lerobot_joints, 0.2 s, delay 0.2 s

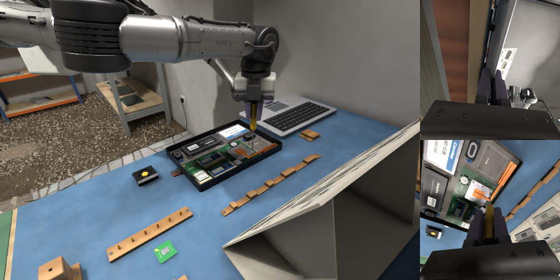R joints 87 25 -98 77 89 -80 -38, 614 -130 139, 0 0 -100, 100 0 0, 16. L joints 53 42 -94 69 -121 -36 100, 639 231 12, 75 -66 0, 0 0 100, 5. Torso joints 299. Base. Camera 659 -672 406, -26 80 -54, 96 26 -7
{"right_j1.pos": 86.9, "right_j2.pos": 24.8, "right_j3.pos": -98.1, "right_j4.pos": 76.8, "right_j5.pos": 89.1, "right_j6.pos": -80.1, "right_j7.pos": -37.6, "right_grip.pos": 17, "left_j1.pos": 53.2, "left_j2.pos": 42.2, "left_j3.pos": -93.9, "left_j4.pos": 68.9, "left_j5.pos": -120.7, "left_j6.pos": -36.4, "left_j7.pos": 100.2, "left_grip.pos": 5, "t1.pos": 299.3, "forward.pos": 0.0, "left.pos": 0.0, "turn_left.pos": 0.0}

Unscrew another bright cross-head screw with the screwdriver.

{"right_j1.pos": 86.6, "right_j2.pos": 24.7, "right_j3.pos": -97.9, "right_j4.pos": 75.9, "right_j5.pos": 89.2, "right_j6.pos": -80.0, "right_j7.pos": 17.9, "right_grip.pos": 0, "left_j1.pos": 53.0, "left_j2.pos": 42.0, "left_j3.pos": -94.0, "left_j4.pos": 68.5, "left_j5.pos": -120.9, "left_j6.pos": -36.8, "left_j7.pos": 100.3, "left_grip.pos": 0, "t1.pos": 300.5, "forward.pos": -0.1, "left.pos": 0.1, "turn_left.pos": 0.0}
